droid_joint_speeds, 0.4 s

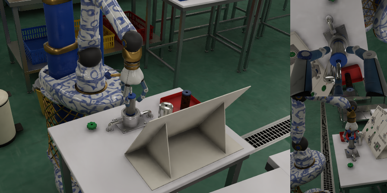R joints 22 5 10 110 -1 65 -125, 423 -80 120, -1 1 -100, -40 92 1, 48, tips 0 -33 146, 27 15 146, -27 15 146. Torso joints 436. Camera 1206 -857 887, -56 61 -56, 72 69 4

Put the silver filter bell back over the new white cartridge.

[-0.04, 0.00, 0.04, -0.33, 0.00, 0.33, -0.17, 0.50, 0.000, -0.007, 0.001, 0.009, 0.007, 0.001, -0.007, 0.005, 0.001, 0.000]
